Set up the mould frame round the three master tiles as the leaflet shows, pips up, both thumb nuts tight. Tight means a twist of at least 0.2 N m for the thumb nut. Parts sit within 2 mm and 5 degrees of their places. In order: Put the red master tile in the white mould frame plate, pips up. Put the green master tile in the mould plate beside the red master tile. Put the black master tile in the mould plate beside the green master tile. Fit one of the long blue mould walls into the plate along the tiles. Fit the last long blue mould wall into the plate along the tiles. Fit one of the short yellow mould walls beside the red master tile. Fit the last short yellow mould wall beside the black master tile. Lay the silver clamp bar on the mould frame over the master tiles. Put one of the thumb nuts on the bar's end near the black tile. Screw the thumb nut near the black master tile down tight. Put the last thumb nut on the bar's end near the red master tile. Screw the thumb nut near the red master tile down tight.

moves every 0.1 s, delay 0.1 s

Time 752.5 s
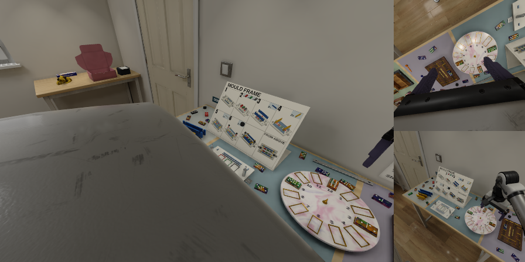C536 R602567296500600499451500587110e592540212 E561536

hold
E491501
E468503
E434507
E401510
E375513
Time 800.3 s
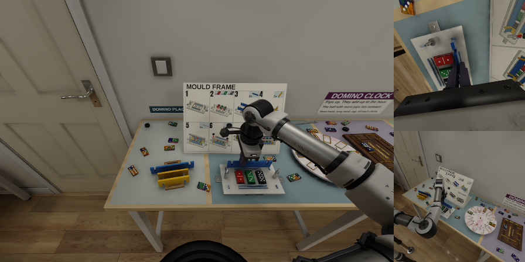C542 R544624341500600499499501600005e591572264 E506541

R500507500
R500506500
R500504500
hold
hold
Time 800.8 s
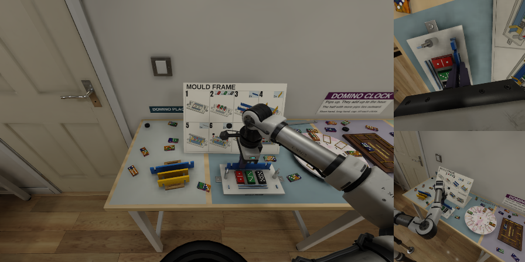C542 R545628341500600500499500600005e592574264 E506541

hold
hold
R500502500500500500512
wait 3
R500500500
hold
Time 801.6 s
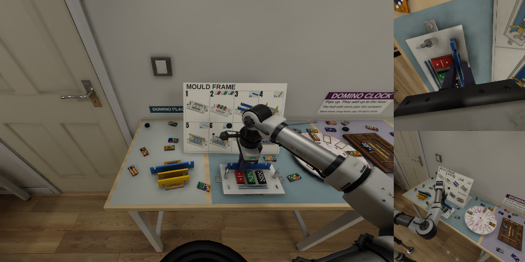C542 R545628341500600499499501600017e592574264 E506541

hold
hold
R500494500
R500487500
R499475500
R494468499
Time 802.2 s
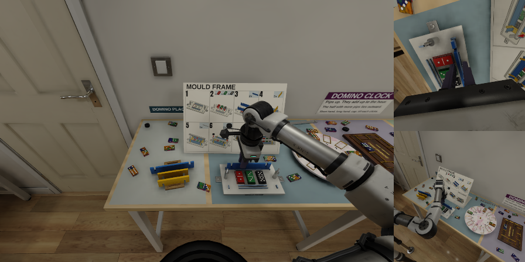C542 R545624341500600500499500600017e591573264 E506541

R477474499500499500500
R458486499500497500500
R448495499500496500500
R445498499500496500500
R445500498500496501500
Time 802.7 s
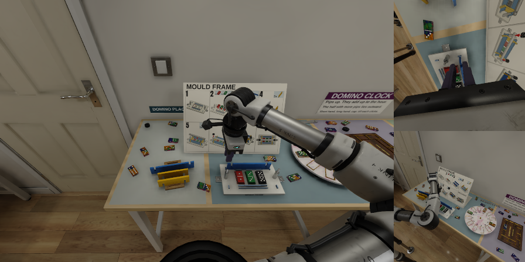C542 R527615340500600500495500600017e588566273 E506541

R445500498500497501503
R446500499500497500500
R445500499500496500500
R445501498500496501500
R445500498500496501500
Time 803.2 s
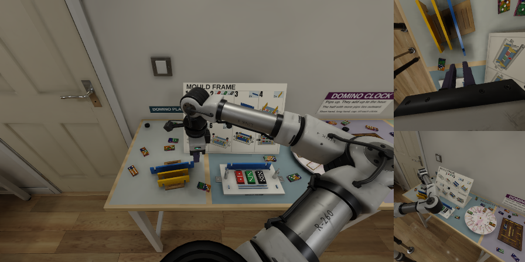C542 R498615339500600500488500599020e578561293 E506541

R446500498500496501500
R447501499500496501500
R455505499
R466508499501498500500
R482511500
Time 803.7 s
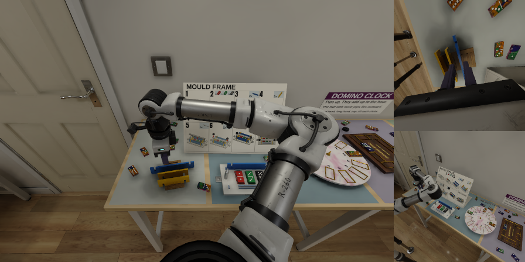C542 R472616338500600500483500598020e560558313 E506541

R494512500
R500508500
hold
hold
R500500500
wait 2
R505503501
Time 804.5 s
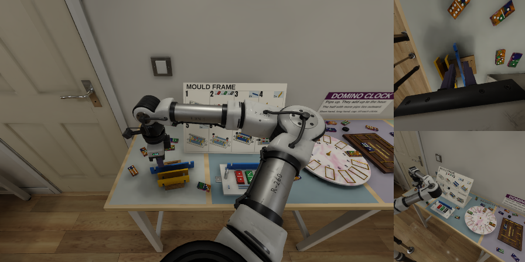C542 R469620338500600501482499598020e556559316 E506541

R509506501499499500500
R508513501
R504519500
R501518500
R500512500
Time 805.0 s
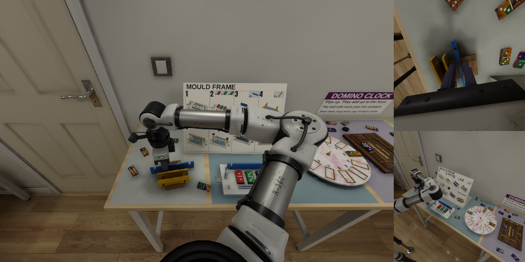C542 R471627339500600500481500598020e558563315 E506541

R500506500
hold
hold
R500500500500500500480
hold
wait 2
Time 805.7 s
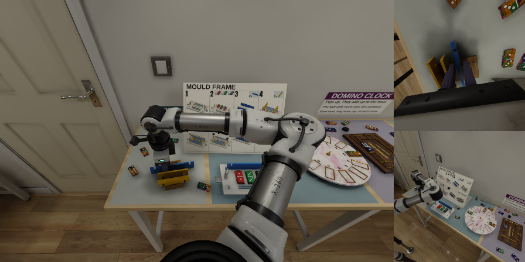C542 R471629339500600500481500598013e558564316 E506541

hold
hold
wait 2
R500495500
R500488500
R500479500
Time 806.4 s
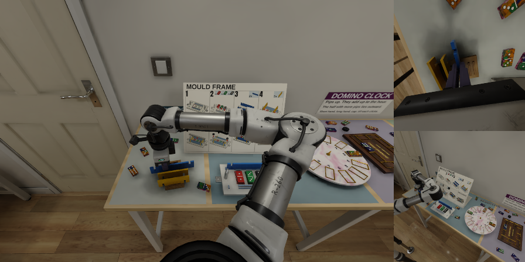C542 R471627339500600500481500598005e558563315 E506541

R501472500
R508464498500501500500
R517462496
R532474492500502500500
R545489489500503500500
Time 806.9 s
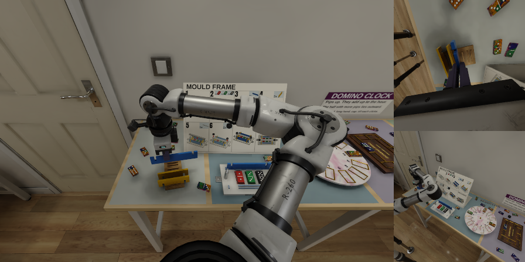C542 R479610337500600500483500598005e564556308 E506541

R551498488499504500500
R552500487499504499500
R552501487499504499500
R552500488500504499500
R552500488500504499500
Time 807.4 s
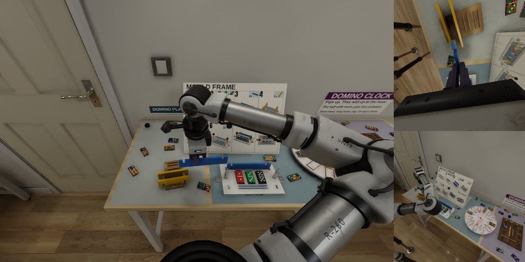C542 R503610331500600499489501599005e580559289 E506541

R552500488500504499500
R552500487499504500500
R552500488499504500500e513505449
R552500488500504499500e508495447
R549502488500503499500e505498452
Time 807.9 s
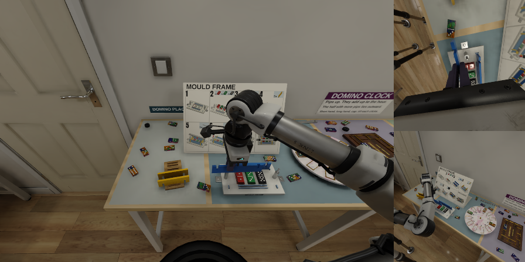C542 R531610324499600499496501600005e591564262 E506541

R537513491500503499500
R523525495
R510527498
R503522499
R500517500
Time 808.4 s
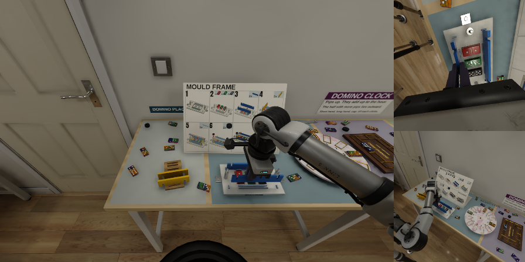C542 R545619321500600499500501600005e593569246 E506541

R500513500
R500507501
hold
hold
hold
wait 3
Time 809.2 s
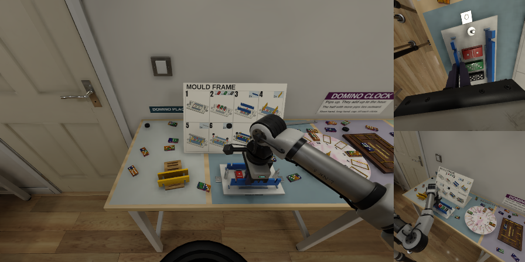C542 R545623321500600499500501600005e593571246 E506541

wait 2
R500503499
R500506499
R500508499
R500508500
R500507500
R500505500
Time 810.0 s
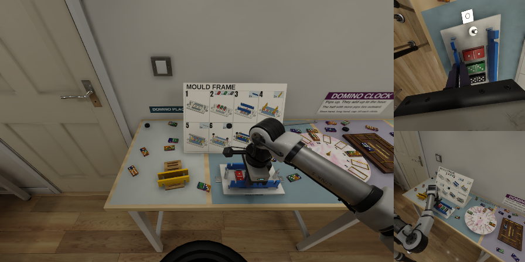C542 R545626321500600499500501600005e593573246 E506541

R500503500
hold
R500501500500500500500
hold
hold
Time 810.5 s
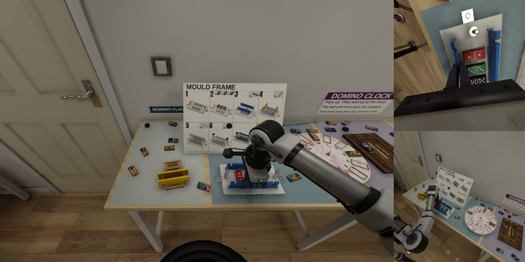C542 R545628321500600499499501600005e593574246 E506541

R500501500500500500512
hold
hold
hold
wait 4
R500494500
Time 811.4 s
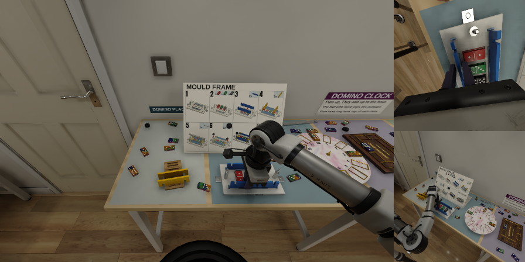C542 R545628321500600499499501600017e593574245 E506541

R499486500
R497473500
R491466501500499500500
R472474504500498500500
R454488508500497500500
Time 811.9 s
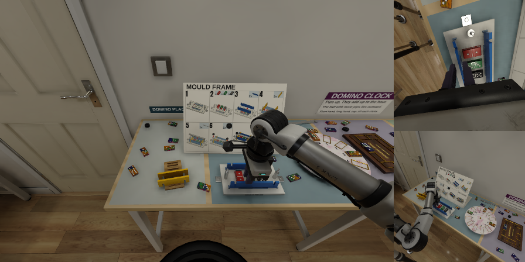C542 R543618321500600500499500600017e593569247 E506541

R444498509500496500500
R442500509500495500500
R443500509500495500500
R442500509500496501503
R442500509500496501500
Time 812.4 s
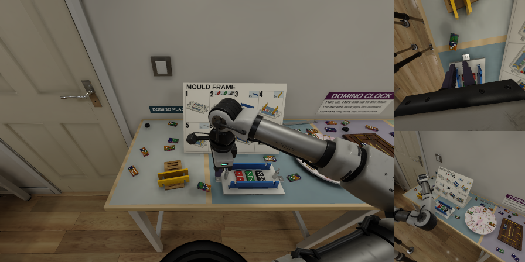C542 R516615326501600500492500600017e587561272 E506541

R443500509500496501500
R443500509500496500500
R444501509500496500500
R451504508500496501500
R462508506501497501500
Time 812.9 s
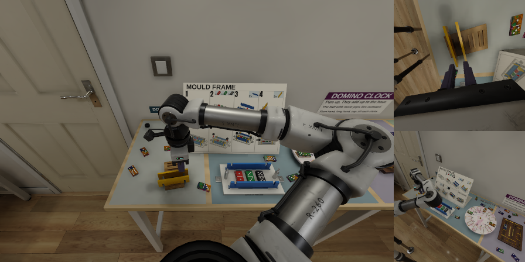C542 R485615330501600499484501599020e570555301 E506541

R479512503
R492513501
R499508500
R501503500
R501500500
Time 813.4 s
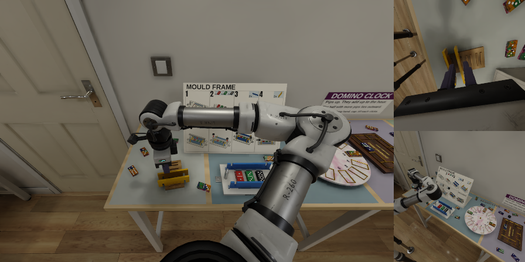C542 R475620332500600500482500598020e562556310 E506541

hold
hold
hold
R501504500
R501509500499499500500
R501514500
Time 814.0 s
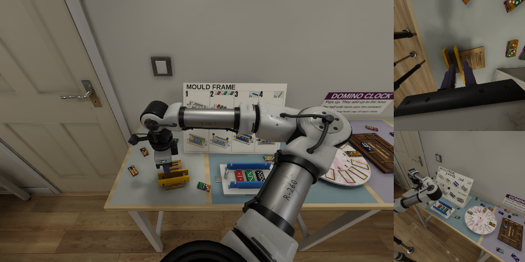C542 R475621332500600500482500598020e562556310 E506541

R500516500
R500515499
R500510500
R500505500
hold
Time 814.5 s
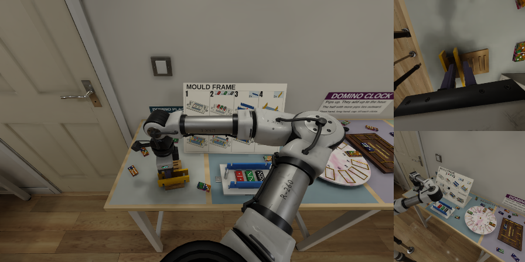C542 R475628332500600499481501598020e562560311 E506541

hold
R501500500500500500480
hold
R500500500
hold
hold
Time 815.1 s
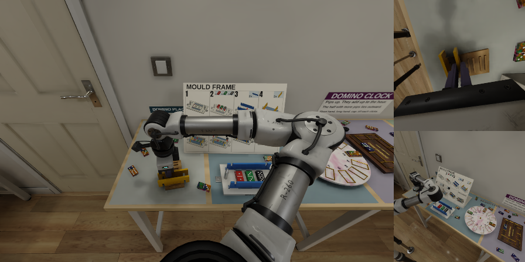C542 R475628332500600499481501598005e562560311 E506541

hold
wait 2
R500494500
R500487500
R500478500
R502471500500499500500
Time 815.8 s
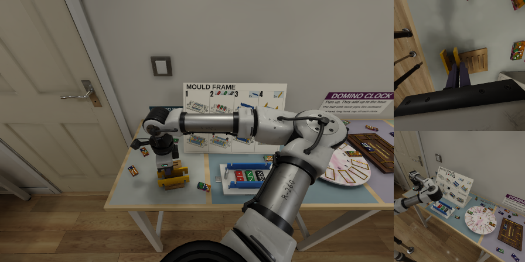C542 R475624332500600499481501598005e562558310 E506541

R510464499500493500500
R521463498500486500500
R536476497500477500500
R547491496500469499500
R552499495500466499500
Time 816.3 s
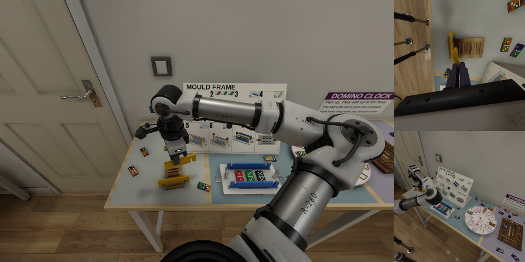C542 R487609331499600500457500590005e569555302 E506541

R553500495500465499500
R552501495500465499500e528514455
R552501495500465499500e524507452
R552500496500465499500e519500451
R552500496500465499500e514494451
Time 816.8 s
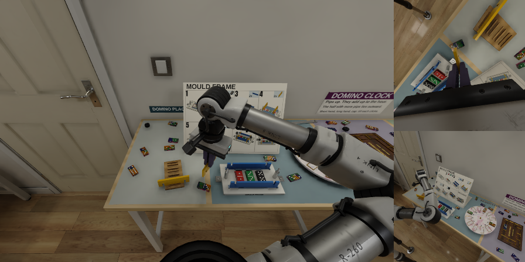C542 R514609328500600500411500546005e586565280 E506541

R549500496500467499500e511496455
R542501496500471500500e509507464
R527508497499481500500
R513514499500491499500
R504515500500497499500
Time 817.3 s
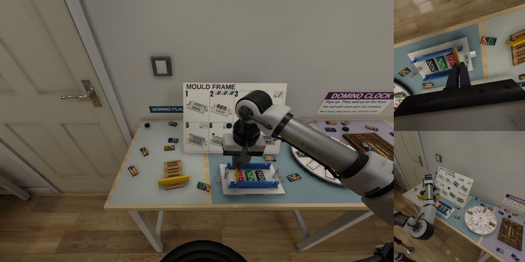C542 R534611326500600499400500501005e591567259 E506541

R500513500
R500508500
hold
hold
hold
hold
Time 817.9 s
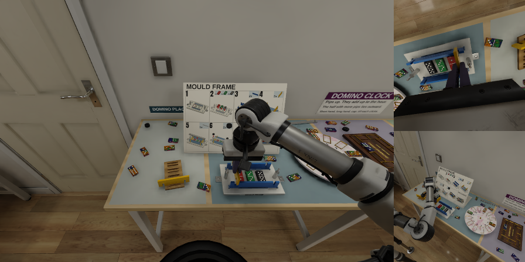C542 R535616326500600499400500500005e592570258 E506541

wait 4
R500504501
R500508501500499500500
R499510500
R500511500
R500512500
R500512500
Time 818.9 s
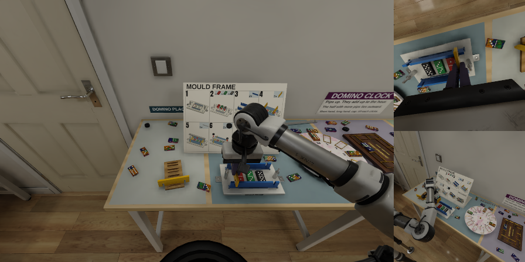C542 R535619327500600499400500499005e592572259 E506541

R500512500
R500511500
R500511500
R500510500
R500507500
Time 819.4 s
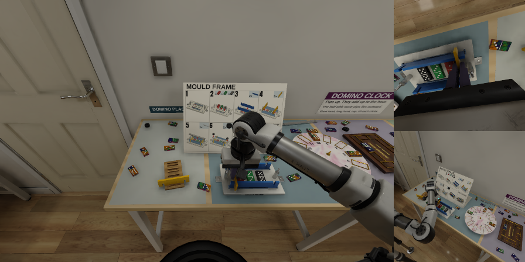C542 R535626326500600499400500499005e593575258 E506541

hold
R500502500
hold
hold
R500502500501500500510
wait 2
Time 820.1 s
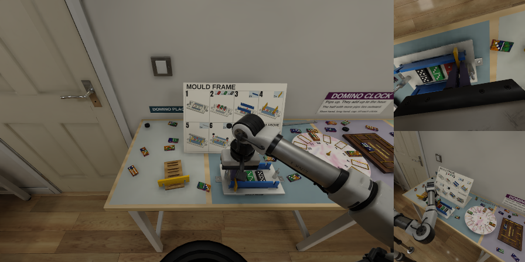C542 R535627327500600500400500499010e593576258 E506541

hold
hold
hold
R500494500
R500487500
R499476500500501500500
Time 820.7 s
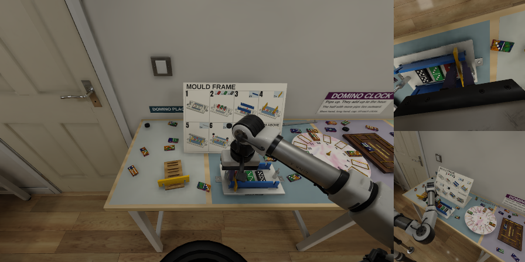C542 R535627326500600500400500499015e593575258 E506541

R495469500500504500500
R479475499499514500500
R461486499500526500503
R451495499500532500500
R450499499500534500500
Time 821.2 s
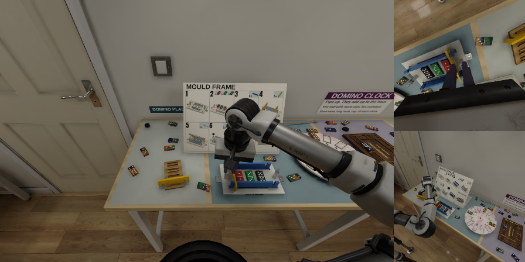C542 R526615326501600500402501519015e590566264 E506541

R450500499500534501500
R450500498500534501500
R450500498500534501500
R450500498500535501500e473480539
R450500499500535501500e472493543
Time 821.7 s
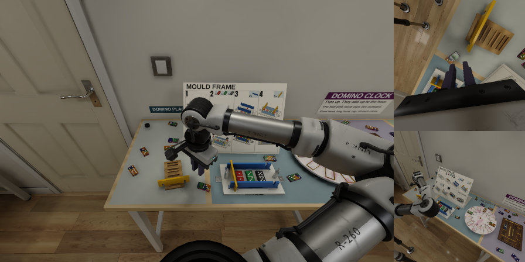C542 R497615325501600500436501577018e577551289 E506541

R452501499500533501503e470500543
R459505499500528501500e472498535
R469509499501521501500e479504527
R484512499501512501500e490513517
R495512500e497518510
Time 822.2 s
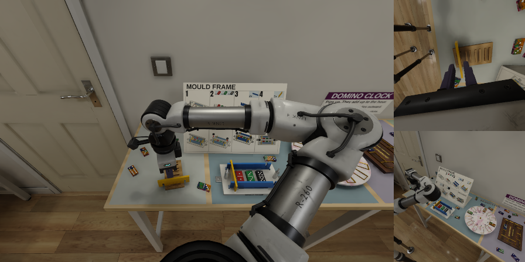C542 R477617325500600500480500598021e564553306 E506541

R500507500500501500500
hold
hold
hold
hold
R501505500
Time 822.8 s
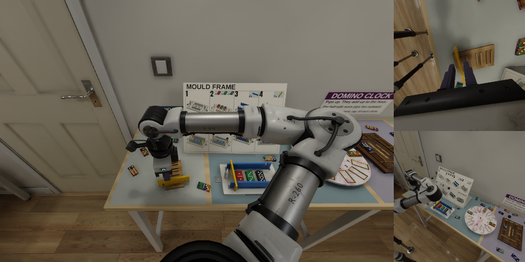C542 R476620325500600500482500598021e564555307 E506541

R502509499
R502514499
R501517500
R500515500
R500510500
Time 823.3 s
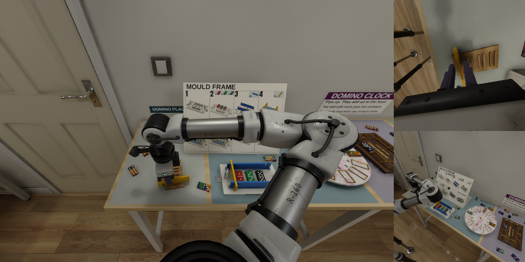C542 R477627324500600500482500598021e565558308 E506541

R500505500
R500502500
hold
R500500500500500500479
hold
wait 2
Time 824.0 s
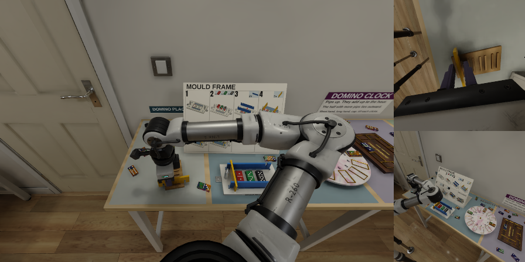C542 R477628324500600500481500598021e565559308 E506541

hold
hold
hold
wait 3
R500494500
R500486500
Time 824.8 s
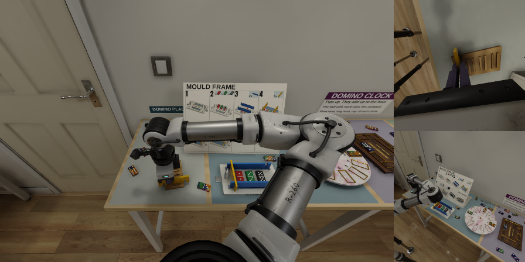C542 R477628324500600500481500598005e565558308 E506541

R500476500
R502468500500501500500
R513463501500507500500
R527465503499514500500
R542477505499522500500
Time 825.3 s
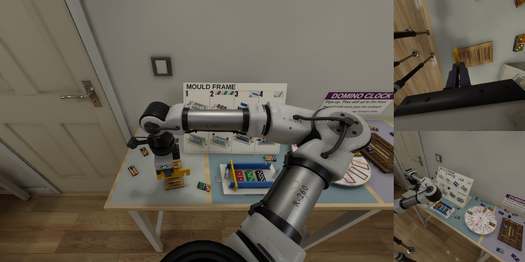C542 R479615325500600500485500599005e567553304 E506541

R552492506500528500500
R557500507500531500500
R558501507500532500500
R558500507500532499500
R558500506500531499500
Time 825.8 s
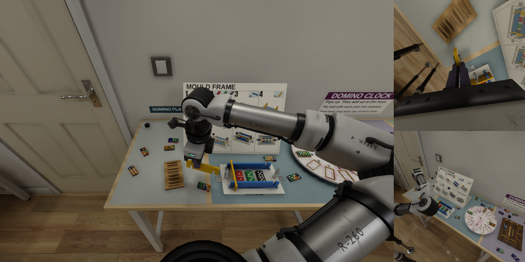C542 R505609328499600500535500594005e582552280 E506541

R557500507500531499500
R557500507500531500500
R557500507500531500500
R558500507500531499500
R557500507500531499500
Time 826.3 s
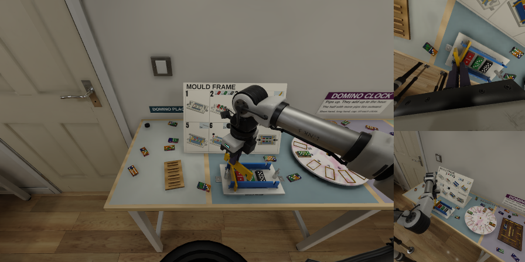C542 R536609331499600500580501559005e588552258 E506541

R556500507500531499500
R554500506500530500500
R548501506500526500500
R532507504500517499500
R515513502500508499500
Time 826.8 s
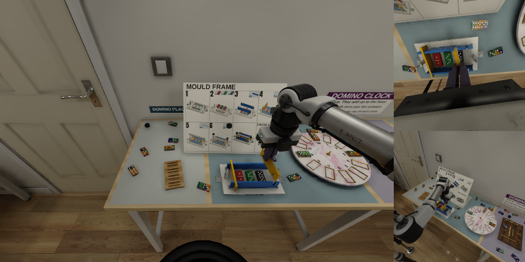C542 R564609335499600499600501509005e588551248 E506541

R505515501500503499500
R501513500
R499508500
hold
hold
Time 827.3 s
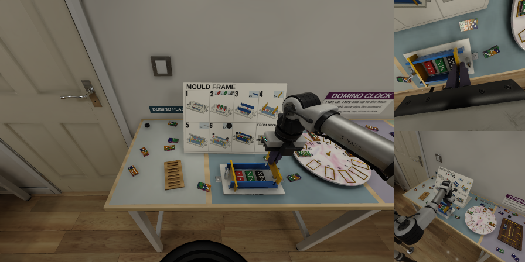C542 R568616335501600499600499501005e589553248 E506541

hold
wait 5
R500504500500500501500
R500508499
R500511499500500501500
R500511500
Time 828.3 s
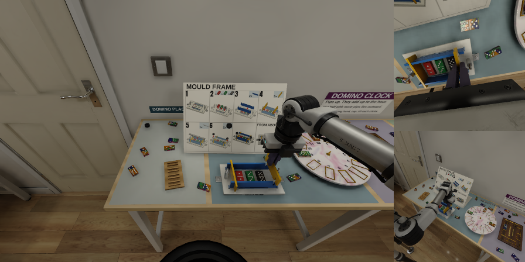C542 R568618335500600500600500501005e590554248 E506541

R500511500
R500512500
R500512500
R500512500
R500511500
